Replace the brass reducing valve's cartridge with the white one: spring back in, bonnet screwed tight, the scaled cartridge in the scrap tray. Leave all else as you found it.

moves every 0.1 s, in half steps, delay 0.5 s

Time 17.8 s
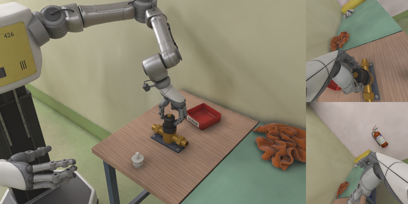C534 R438635391570518569571489430104t509490633i525612635m507613635r489613631e311669400 L510689499480598504404480520041t514480634i526423636m507422636r489457571e486602584

L495498504500390500500t505457483i496522493m500521492r500500497
L495498504501390502500t503463487i497519495m500518494r500499497
L494498502501388502500t502470491i498515496m499514495r500499497
L493498503500388500500t501476494i498512498m500511497r500499497e503526460
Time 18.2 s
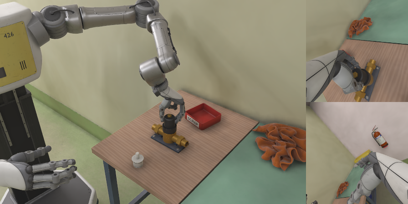C534 R438635391570518569571489430104t509490633i525612635m507613635r489613631e311669400 L510689500482598491413480455036t514477634i527425635m506424635r489457568e488607576

L492498501500390500500t501481496i498509498m500509498r500499497e502512469
L494498500498390501500t501485497i498508498m500507498e501512480
L493498499497390499500t500487497i498507498m500506498r500499498
L493498499499390498500t501484497i498508499m500508498r500499499
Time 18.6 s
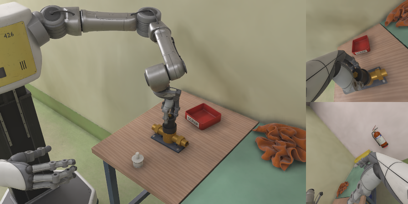C534 R438635391570518569571489430104t509490633i525612635m507613635r489613631e311669400 L510689500495598481474480406036t514477634i527424635m507424635r489456564e489614566

L494498496498390501500t502476494i498512497m500511496
L494498496498390501500t503466490i498517496m499516495
L496498495497390499500t503466489i498517495m499516494
L498498494499390498500t503466489
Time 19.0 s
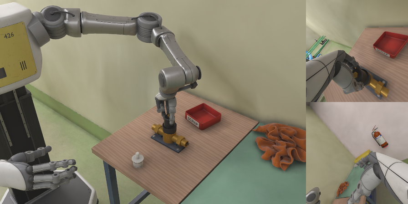C534 R438635391570518569571489430104t509490633i525612635m507613635r489613631e311669400 L510688500512598483552480417038t514478634i526424635m507424635r489455561e489617563

L498498496499390498500t503467490e487522547
L498498496498390496500t502469491i497515496m499515495
L501498497498390496500t502471492i497514497m500514496
L501498497498394496500t502474493i498512497m500512496
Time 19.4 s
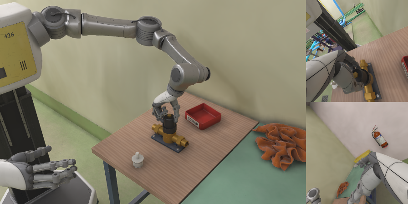C534 R438635391570518569571489431104t509490633i525612635m507613635r489613631e311669400 L509688500521598499597479491036t514477634i527425635m507424635r489454560e488621567

L501498497499410498500t501476494i498511497m500511497
L500498500499432498500t501479495i498510497m500510497
L498498501499464498500t501480496i498510498m500509498
L498498501499488498500t501480496
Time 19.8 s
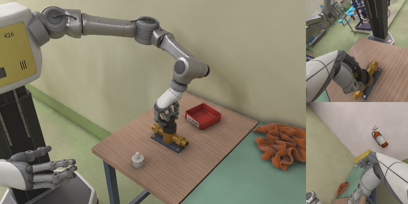C534 R438635391570518569571489430104t509490633i525612635m507613635r489613631e311669400 L509688499516598514579479558037t514478634i526425635m506424635r489454560e486623578

Lt502476494i498512497m500511496
Lt502475493
Lt501481496i498509498m499508497
L498498501502502499500t500494499i499503499m500503499
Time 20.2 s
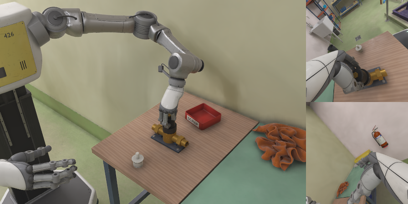C534 R438635391570518569571489430104t509490633i525612635m507613635r489613631e311669400 L510688499508598519540479589037t514478634i526424635m507424635r489454560e484620586

L498498501502506499500t500501500i500499500m500500501
L497498499499512498500m500499500
L496500502499518498500t500501500m500499500
L496500502502536499500t500501500i500499500m500499500
L494500502502556499500t500503500i500497500m500497500
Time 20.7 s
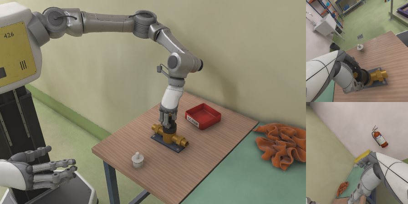C534 R438635391570518569571489430104t509490633i525612635m507613635r489613631e311669400 L510688499508598519540479589038t514478634i526424635m507424635r489454560e483620586

L494498502500580500500t499505500i500493500m500493500r500501503
L493498505503600501500t500503500r500502506
L495496504503610501500t500500499i499497500m500497500r500503507
L495496504502612499500t500498500r500502507
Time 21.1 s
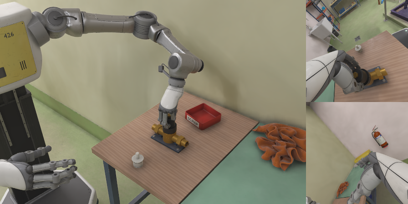C534 R438635391570518569571489430104t509490633i525612635m507613635r489613631e311669400 L510688499512598518554479582042t514480634i526422635m507422636r489454560e484622584

L496496506502610499500m500501500r500500505
L498496505503610501500i500501500
L500496506503610501500r500500502
L500498504502612499500
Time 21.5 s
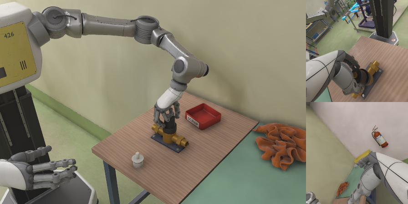C534 R438635391570518569571489430104t509490633i525612635m507613635r489613631e311669400 L510689499521598504596479519051t513483634i526416635m507416636r489457566e487623574

L502498504502612499500
L502496504502610499500
L503496503502610499500
L503496503502610499500
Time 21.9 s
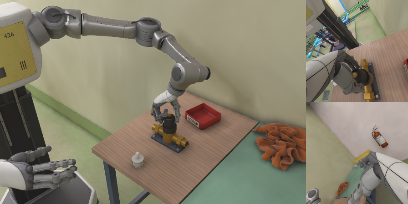C534 R438635391570518569571489430104t509490633i525612635m507613635r489613631e311669400 L509689500518598489584479451049t513482634i525417635m507416636r489456571e489621565

L503496501500612500500
L502498499500612500500
L504498498500610500500
L501498497500610500500
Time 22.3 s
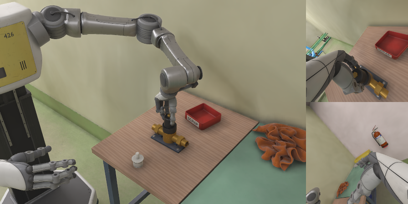C534 R438635391570518569571489430104t509490633i525612635m507613635r489613631e311669400 L510689500504598480520479404049t513482634i526417635m507416636r489457571e489616563

L501496497500610500500
L501498497500610500500
L498498496498610501500
L496496495498606501500
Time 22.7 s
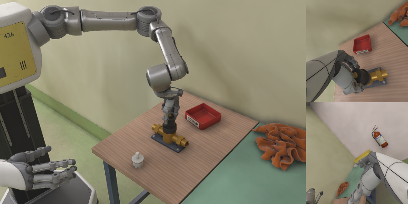C534 R438635391570518569571489430104t509490633i525612635m507613635r489613631e311669400 L510689500488598484442480421049t513482634i526417635m507416636r489457571e489609569

L497496497498590501500
L497498497498568501500
L499498498498536501500
hold
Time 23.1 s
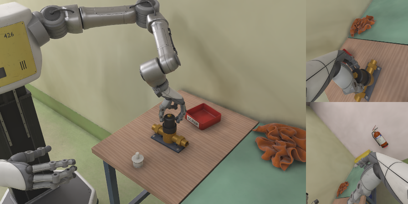C534 R438635391570518569571489431104t509490633i525612635m507613635r489613631e311669400 L510689500479598499403479489049t513482634i526417635m507416636r489457571e487604580

hold
hold
Lt500498500i500502500m500502500
L498496501500496500500t501495500i500505500m500505500
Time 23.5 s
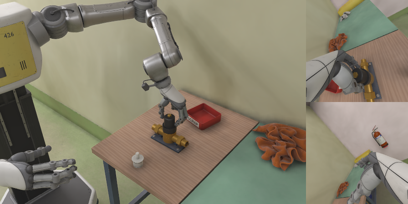C534 R438635391570518569571489430104t509490633i525612635m507613635r489613631e311669400 L510689499481598510410479538049t513482634i526417635m507416636r489457571e485601585

L498496501499488498500i500505500m500505500
L498498501499480498500t501495500i500505500m500505500
L498498501500464500500t500499500i500501500m500501500
L496498502500444500500t502481496i499508498m500508497r500499498
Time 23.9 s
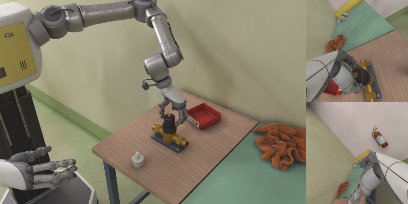C534 R438635391570518569571489430104t509490633i525612635m507613635r489613631e311669400 L510689499481598509410479538048t513482634i526417635m507417636r489457571e485601586

L496498502500420500500t504463487i498517495m499516493r500500497
L497496503500400500500t506451479i497524492m499522490r500500497e516518448
L497496503501390497500t505453480m499521492r500500497
L497496503502386499500t506453480i497524493m500522492r500500497
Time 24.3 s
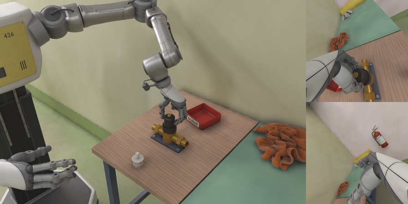C534 R438635391570518569571489430104t509490633i525612635m507613635r489613631e311669400 L511688500480598504404479518041t514479634i526422636m507422636r489457571e485602584

L497496503500386500500t505456482i498523493m500520492r500500497
L496496502500388500500t504462486i498519495m500517494r500499497
L496496502500388500500t502469490i499515496m500514495r500499497
L496496502500386500500t501477494i499511498m500510497r500499497
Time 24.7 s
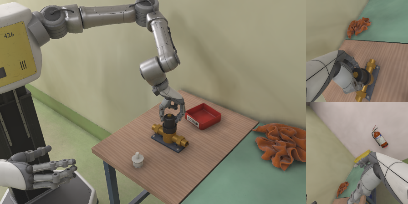C534 R438635391570518569571489430104t509490633i525612635m507613635r489613631e311669400 L510689500482598491412480458036t514476634i525424635m506424634r489457568e488605576

L496496502500386500500t500484496i499508498m500506498r500499497e502522467
L496496502500388500500t500488498i499506499m500505499e502510473
L496496500497388499500t500489498r500499498
L496496500497386499500t501482496i499509498m500507498r500499499
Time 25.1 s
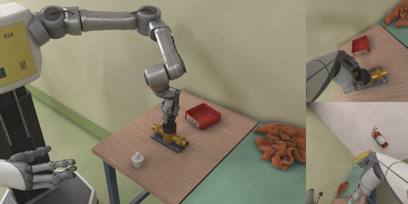C534 R438635391570518569571489430104t509490633i525612635m507613635r489613631e311669400 L510688500495598481472480406036t514476634i526423635m506424635r489456564e490612566

L496496500498386501500t502473493i498514497m500512496r500499500
L497496499500388500500t502468490i498516496m500514495
L497496499499386498500t502468490
L497496499497386499500t502467490i498517496m500515495
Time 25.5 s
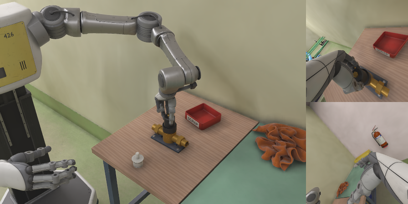C534 R438635391570518569571489430104t509490633i525612635m507613635r489613631e311669400 L509688500513598484559479422038t514477634i526423635m507423635r489454561e490616562

L499496498497388499500t502468490i498516496r500500499
L499496498499388498500t502469491m499513496
L500496500499386498500t502472492i498513497m499512496
L500496500498390496500t501475493i498512497m500511496
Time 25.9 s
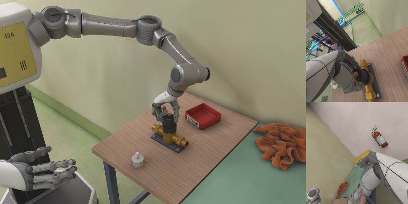C534 R438635391570518569571489430104t509490633i525612635m507613635r489613631e311669400 L509688499521598498596479481037t514477634i526424635m507424635r489454561e488620567

L500496500498408496500t501477494i498511497m500510497
L498496501497430499500t501478495i498511498m500509498
L496496502497460499500t501479495
Lt501479495
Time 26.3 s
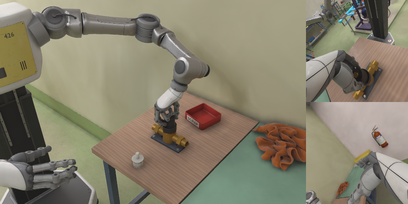C534 R438635391570518569571489431104t509490633i525612635m507613635r489613631e311669400 L510688499516598514578479558037t514477634i526424635m506424635r489454560e486620578

Lt501479495m500509497
L496498500502500499500t501480495
Lt501479495
Lt500484497i499508498m500507498
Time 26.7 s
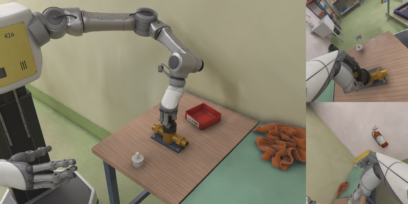C534 R438635391570518569571489431104t509490633i525612635m507613635r489613631e311669400 L510688499508598519538479590037t514477634i526423636m506424635r489454560e484617587

L494498502502502499500t500495499i500503499m500502499
L494498502502506499500t500501500i500499500m500499500
L494498502500510500500
L494498500500518500500i500499500m500499500
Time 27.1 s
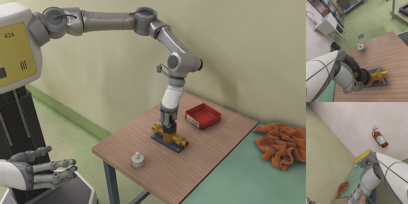C534 R438635391570518569571489430104t509490633i525612635m507613635r489613631e311669400 L510688499508598519538479590037t514477634i525423636m506424635r489454560e484617587

L494498502502538499500t500500499i500499500m500499500
L496498502502558499500t500502500i500497500m500497500
L494498502500582500500t499505500i500495500m500494500r500501503
L494498502500602500500t499503500i500496500m501494500r500501506
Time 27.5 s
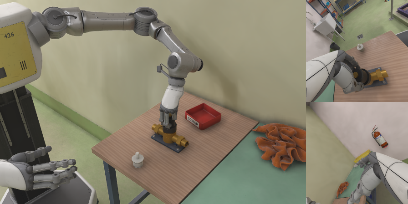C534 R438635391570518569571489430104t509490633i525612635m507613635r489613631e311669400 L510688499509598519541479589041t514479634i526422636m506423635r489454560e484617586

L495498504502612499500t500501500m501497500r500501506
L495496504503616501500t500499500r500501506
L496496506503616501500m500501500r500501505
L498498505502614499500t500499500r500501505
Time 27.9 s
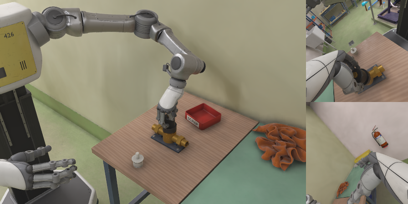C534 R438635391570518569571489430104t509490633i525612635m507613635r489613631e311669400 L510688499516598514574479564046t513481634i526419636m506419635r489454560e486620580

L500498504502614499500r500501503
L500496506502614499500
L502496504502614499500
L503496503502614499500
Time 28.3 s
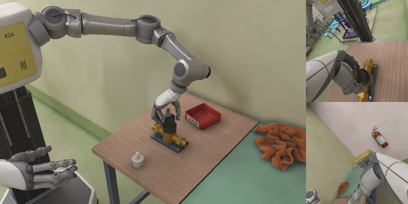C534 R438635391570518569571489430104t509490633i525612635m507613635r489613631e311669400 L509688500520598495595479476049t513482634i526417636m507416635r489456569e488620569

L503498503502616499500
L503498503502614499500
L503496501502614499500
L502496499500614500500
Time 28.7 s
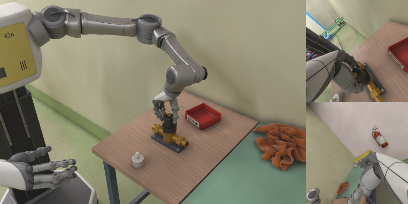C534 R438635391570518569571489430104t509490633i525612635m507613635r489613631e311669400 L510688500511598482554479419049t513482634i526417636m507417635r489457571e489616563

L503498497500614500500
L503498497500614500500
L501498497500614500500
L498496496498614501500
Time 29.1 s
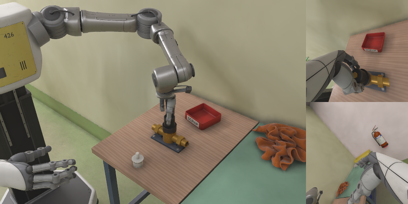C534 R438635391570518569571489430104t509490633i525612635m507613635r489613631e311669400 L510688500494598481473480406049t513482634i526417636m507417635r489457571e490610566

L498496496498614501500
L497496497498614501500
L494498496498614501500
L496498495498610501500
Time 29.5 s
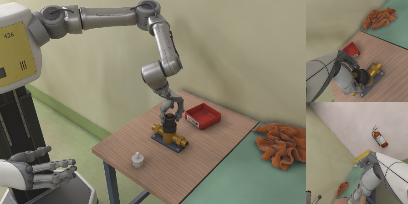C534 R438635391570518569571489431104t509490633i525612635m507613635r489613631e311669400 L511688500481598493411480458049t513482634i526417636m507417635r489457571e488604575

L497498497496592502500
L499498498496568502500
L499498498498536501500
L498496501498512501500
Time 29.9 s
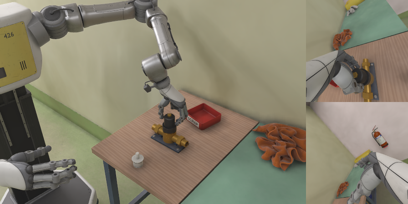C534 R438635391570518569571489430104t509490633i525612635m507613635r489613631e311669400 L510688499481598511411479540049t513482634i526417636m507417635r489457571e485600585

hold
hold
hold
hold
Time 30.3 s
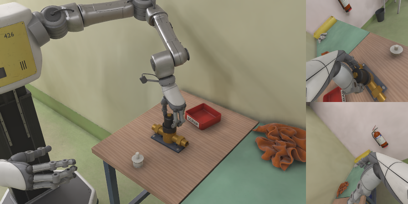C534 R438635391570518569571489430104t509490633i525612635m507613635r489613631e311669400 L510688499489598518443479579049t513482634i526417636m507417635r489457571e484600589

L497498499500498500500t501496500i500504500m500504500
L497498499500496500500t501495500i500505500m500505500
L496498500500494500500t501495500i500506500m500505500
L496498502500494500500t500501500i500506500m500505500
L498496501500490500500t500492499i500504499m500504499
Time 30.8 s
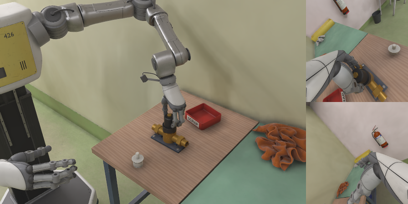C534 R438635391570518569571489430104t509490633i525612635m507613635r489613631e311669400 L510688499489598518444479580049t513482634i526417636m507417635r489457571e484600589

L500496500500482500500t502473493i498513497m499512496r500500497
L498498501500464500500t505455484i497521494m499519492
L499496503499444498500t506451479i497523492m499521491r500500497
L499496503502418499500t506451479i497525492m499523491r500500497
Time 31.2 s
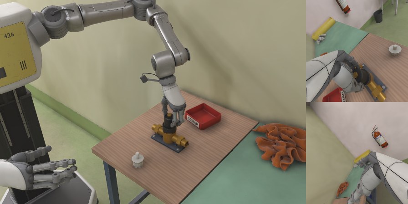C534 R438635391570518569571489430104t509490633i525612635m507613635r489613631e311669400 L510688499488598517441479578041t514479634i526422636m507422636r489457571e484600589

L499496503502398499500t506453480r500500497e516504455
L500496504502388499500t505457483i497523493m500521492r500500497
L500496504502386499500t504463487i498519495m501518494r500499497
L498496505502386499500t502470491i498515496m501514495r500499497
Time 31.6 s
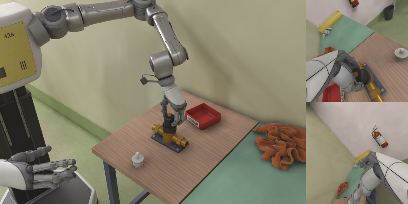C534 R438635391570518569571489430104t509490633i525612635m507613635r489613631e311669400 L510688500483598511418479554036t514476634i526423635m506424635r489457568e484600588

L498496505500386500500t501477494i499511498m501510497r500499497
L497496503500386500500t500483496i499509498m500507497r500499497
L495496504502386499500t500486497i499507499m500505498
L494496502502388499500t500485497m500506498r500499499
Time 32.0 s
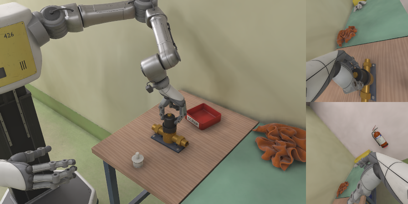C534 R438635391570518569571489430104t509490633i525612635m507613635r489613631e311669400 L510688500480598495405479477036t514477634i526424635m506424635r489456564e487602579

L494496500500388500500t501478495i498510498m500509498r500499499
L494496500500386500500t502468491i498515496m500514496r500499500
L494496500500386500500t503464488i498518495m500516494
L494496500498386501500t503465489
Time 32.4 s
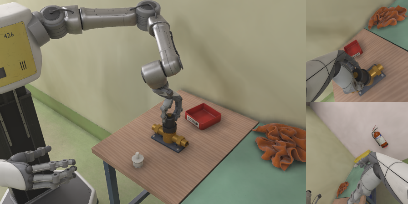C534 R438635391570518569571489430104t509490633i525612635m507613635r489613631e311669400 L510688500489598483445480419038t514478634i526424635m506424635r489455561e489608569

L493496499498386501500t502467489
L495496498501386502500t502468490i497516496
L497496497501386502500t502470491i497515496m499514495
L497496497499386503500t501472492i498514496m500513495r500500499
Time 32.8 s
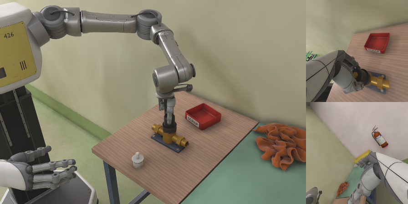C534 R438635391570518569571489430104t509490633i525612635m507613635r489613631e311669400 L510688500506598481524480405037t514477634i526424635m507424635r489454561e490615563

L497496497497386503500t501474493i498514497m500512496
L498496496497386503500t501475493i498513497
L499496498497390503500t501476494
L499494498497408503500t501477494m500511496
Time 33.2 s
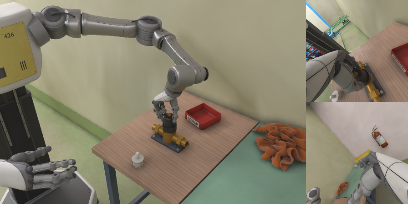C534 R438635391570518569571489430104t509490633i525612635m507613635r489613631e311669400 L510688500518598495591481464037t514477634i526423636m506424635r489454561e489620564

L499494498497432503500t501476494
L497492499496462502500t501475493
L496490502t501473493i498514497m499513496
L496490500t501472492i498515496
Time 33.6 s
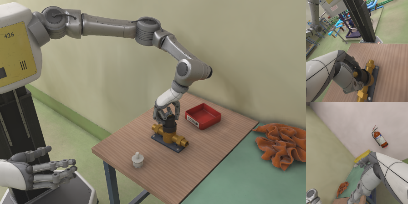C534 R438635391570518569571489431104t509490633i525612635m507613635r489613631e311669400 L510688499516598507592483534037t514477634i526423636m507424635r489454560e487623574

L497490499t501471491i498516495m499514495
Lt501471492i498516496m500514495
Lt501471492
Lt501470491i497516496m500515495
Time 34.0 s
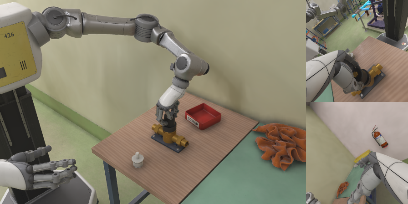C534 R438635391570518569571489430104t509490633i525612635m507613635r489613631e311669400 L510687499512599510577484562037t514476634i526423636m507424635r489454560e485622580

Lt501470491m500514495
L498494501t501472492
L498484501500504500500t501472492i498515496
L496470502501512497500t501472492m500513495
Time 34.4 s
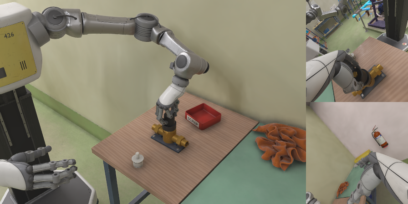C534 R438635391570518569571489430104t509490633i525612635m507613635r489613631e311669400 L510686499512599510577485562036t514476634i526423636m507424635r489454560e485622580

L496460502501530497500t501472492
L496454502501550497500t501472492
L495452498502562499500t501472492
L494456491502566499500t501472492
